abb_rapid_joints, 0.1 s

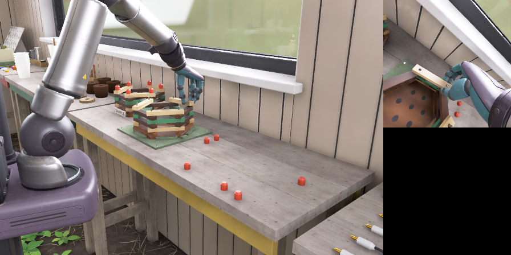R joints -12 25 31 93 -39 35 44, 517 322 113, -4 1 -100, 94 34 -3, 18, tips 16 32 125, 23 66 125, 3 65 125, -10 40 66, -22 39 60. Torso joints 517. Base. Camera 91 -819 422, 34 88 -32, 93 -36 -1
MoveAbsJ [-12.4,25.0,31.2,93.3,-38.6,35.5,44.1], vmax, fine, tool0;
g_MoveTo 18.2;
Set_thumb [15.5,32.4,125.4];
Set_index [22.5,65.7,125.0];
Set_middle [3.4,65.5,125.3];
Set_ring [-10.0,39.8,66.3];
Set_little [-21.6,39.2,59.7];
Set_torso [516.5];
Set_base [0.0,0.0,0.0];

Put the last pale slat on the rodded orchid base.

MoveAbsJ [-5.2,23.5,35.3,93.4,-33.7,35.2,33.7], vmax, fine, tool0;
g_MoveTo 28.9;
Set_thumb [15.5,24.5,124.8];
Set_index [22.5,71.8,124.9];
Set_middle [3.9,71.5,125.3];
Set_ring [-10.1,40.4,66.3];
Set_little [-21.4,39.3,59.7];
Set_base [-0.1,0.0,0.0];
